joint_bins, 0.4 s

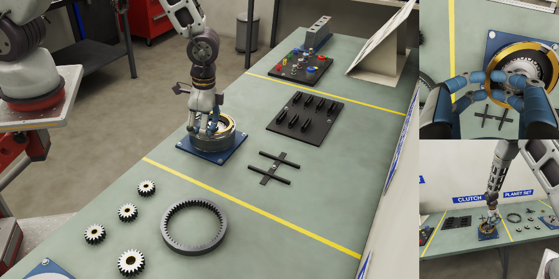R joints 19 39 113 -6 28 -74, 677 -178 958, -3 -5 -100, 49 87 -5, 6, tips 19 -12 130, 18 10 131, -18 11 131, -18 -11 131. Torso joints 538. Base. Camera 586 -927 1524, 11 78 -62, 99 -15 -1

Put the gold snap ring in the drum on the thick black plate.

127 133 126 127 125 130 0 128 128 129 128 128 128 128 128 128 128 128 128 128 128 128 128
